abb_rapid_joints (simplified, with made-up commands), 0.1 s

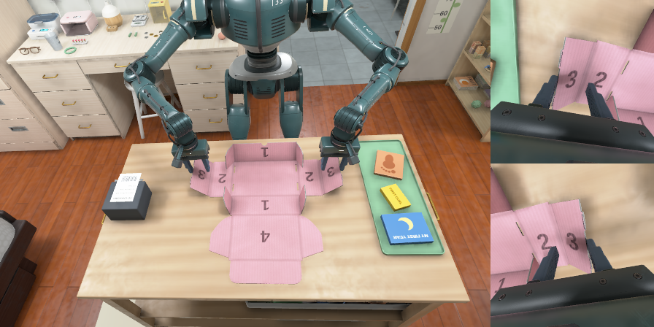R joints 63 41 -70 85 73 -87 40, 513 -221 64, 0 7 -100, 0 -100 -7, 51. L joints 62 41 -69 83 72 -88 39, 516 232 63, -1 -6 -100, 1 -100 6, 51. Torso joints 431. Base. Camera 1147 34 867, -63 -9 -77, -4 100 -9
T_ROB_R: MoveAbsJ [63.3,40.8,-70.4,84.8,73.3,-87.0,40.3], v10, fine, tool0;
T_ROB_R: g_MoveTo 50.6;
T_ROB_L: MoveAbsJ [62.5,40.9,-68.9,83.4,72.5,-87.8,39.0], v10, fine, tool0;
T_ROB_L: g_MoveTo 51.4;
Set_torso [430.6];
Set_base [0.0,0.0,0.0];

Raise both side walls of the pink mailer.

T_ROB_R: MoveAbsJ [61.8,41.7,-72.0,82.7,73.5,-83.2,37.7], v150, fine, tool0;
T_ROB_R: g_MoveTo 49.8;
T_ROB_L: MoveAbsJ [60.2,41.4,-69.1,81.2,72.0,-84.5,36.2], v150, fine, tool0;
T_ROB_L: g_MoveTo 50.5;
Set_base [0.0,-0.1,0.0];
